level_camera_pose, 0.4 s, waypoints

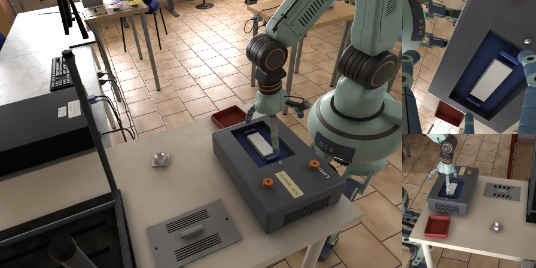R 172 528 617, 18 98 7, -91 19 -36, 142, tips 0 -89 142, 77 45 142, -77 45 143. Base. Camera 664, -6 65 76, 100 9 0
R543632404518598507409519464142t500500500i500500500m500500500 B500500500

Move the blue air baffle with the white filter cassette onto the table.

R543638404518598507409519464142t500499500
